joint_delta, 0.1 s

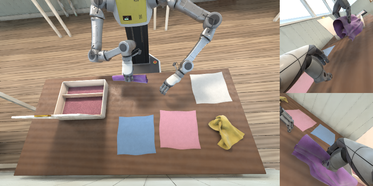R joints 48 20 -50 117 18 -111 71, 598 -25 145, 0 0 -100, 100 -7 0, 0, tips 17 43 133, 24 57 135, 7 57 135, -11 64 131. L joints 52 67 -81 99 12 4 60, 670 211 67, 27 -33 -91, -58 69 -42, 37, tips 14 -24 134, 25 -77 135, 7 -77 135, -11 -78 132. Torso joints 708. Base. Camera 1143 103 999, -44 -7 -89, 1 100 -9

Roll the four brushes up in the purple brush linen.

R509517520507525497490500t501518493i498488495m500495497r500498499 L499499501499500500499500t500500500i500500500m500501500r500501500 T501 B500500500
